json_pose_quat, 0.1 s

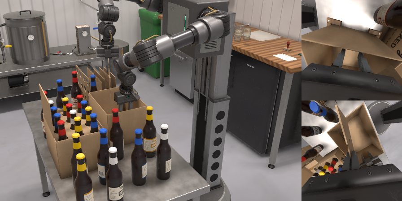R 483 -86 363, 0 0 -100, -95 30 0, 2. L 452 57 172, 1 -14 -99, 100 5 0, 39. Base. Camera 980 1502 988, -38 -81 -44, -91 42 0
{"right": {"position": [0.483, -0.086, 0.363], "rotation": [0.002, 0.591, -0.807, -0.001], "gripper": 0.002}, "left": {"position": [0.452, 0.057, 0.172], "rotation": [0.052, 0.689, 0.721, -0.050], "gripper": 0.039}, "base": [0.000, 0.000, 0.000]}

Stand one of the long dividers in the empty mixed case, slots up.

{"right": {"position": [0.485, -0.086, 0.342], "rotation": [0.000, 0.594, -0.804, 0.000], "gripper": 0.000}}
